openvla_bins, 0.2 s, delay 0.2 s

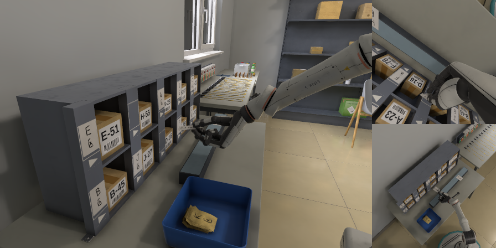R 45 17 880, -94 -10 32, 2 93 36, 0, tips 22 55 177, 33 73 178, 9 74 178, -14 57 91, -30 55 83. Base. Camera 485, 1 -93 -36

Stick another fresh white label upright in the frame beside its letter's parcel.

116 126 119 133 123 143 0 128 128 128 128 128 128 128 128 128 128 128 128 128 128 128 128 128 128
